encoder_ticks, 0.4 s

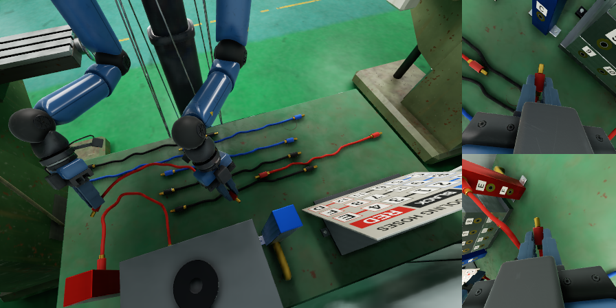R joints 26 -11 119 23 -79 15, 465 -309 144, 59 14 -80, -48 -73 -49, 16. L joints -33 11 90 -27 -88 62, 532 44 103, 43 27 -86, 52 -85 -1, 15. Torso joints 806. Base. Camera 727 11 667, -49 11 -87, 28 96 -4
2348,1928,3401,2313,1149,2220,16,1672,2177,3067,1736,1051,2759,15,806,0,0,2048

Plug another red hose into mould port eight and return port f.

2385,2069,3150,2480,1157,1986,0,1610,2288,2931,1769,1123,2669,0,806,0,0,2048
